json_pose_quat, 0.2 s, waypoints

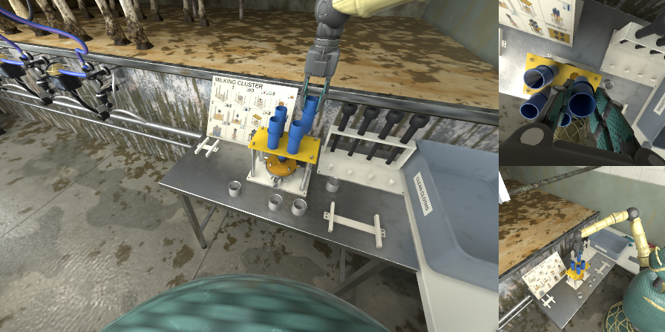R 714 -134 335, 0 -1 -100, -26 -97 1, 37. Camera 131 8 623, 70 7 -71, 10 -100 0
{"arm": {"position": [0.714, -0.134, 0.335], "rotation": [0.005, 0.992, -0.129, -0.002], "gripper": 0.037}}

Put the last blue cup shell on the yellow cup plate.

{"arm": {"position": [0.716, -0.113, 0.320], "rotation": [0.002, 0.992, -0.130, -0.001], "gripper": 0.028}}
